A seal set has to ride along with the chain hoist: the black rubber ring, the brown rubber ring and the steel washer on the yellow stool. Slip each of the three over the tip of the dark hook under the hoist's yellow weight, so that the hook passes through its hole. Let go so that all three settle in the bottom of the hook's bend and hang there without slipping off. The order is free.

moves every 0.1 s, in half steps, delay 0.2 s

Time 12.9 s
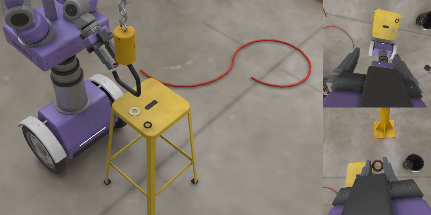C548 R463740515557569454439497420033e375664579 L504711584500600500431500428094e457672639

R478422440492508489500
R489420437492508489500
R499420436492508489500
R512424441492506489500
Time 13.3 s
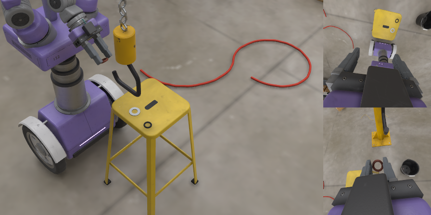C548 R458722501559561447435498424033e366664575 L504711584500600500431500428094e457672639

R523432446494506490500
R526448457495506493500
R523466471497504494500
R512482486497502496500
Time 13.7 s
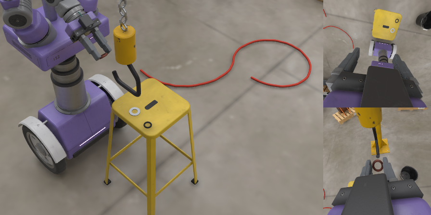C548 R462708490560555442431499428033e370665572 L504711584500600500431500428094e457672639

R503494495
hold
hold
R507514495
R515528490
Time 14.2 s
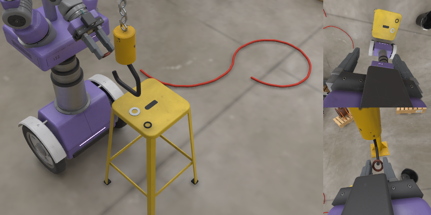C548 R463705488561553441430500428033e371666571 L504711584500600500431500428094e457672639

R518536487
R519540486500498500500
R517536486
R513530489
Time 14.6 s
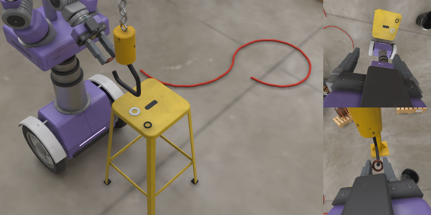C548 R467712486561553441431500428033e377667569 L504711584500600500431500428094e457672639

R511524492
R508524493
R506520494499500497500
R506518494496500495500
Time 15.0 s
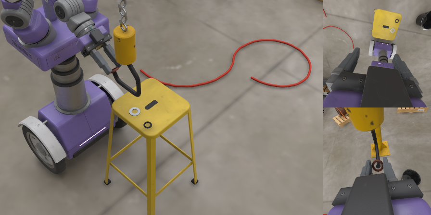C548 R469718483561553441431500428033e380669567 L504711584500600500431500428094e457672639

R505516496490500490500
R505512496485500485500
R504510497485500482500
R504512497485500482500
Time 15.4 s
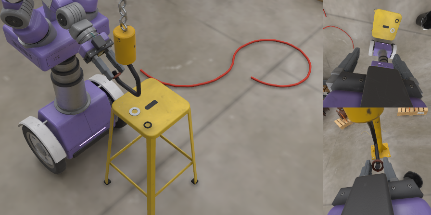C548 R471722482565544438431500428035e383669567 L504711584500600500431500428094e457672639

R505512496482500483500
R506510494482500483500
R506506494485500482500
R507504492486500483500
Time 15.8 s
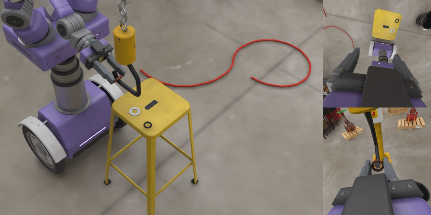C548 R472725481569529434431500428036e388671568 L504711584500600500431500428094e457672639

R507502492485500485506
R508500493485500485500
R512500491490500490500
R515500485494500494500
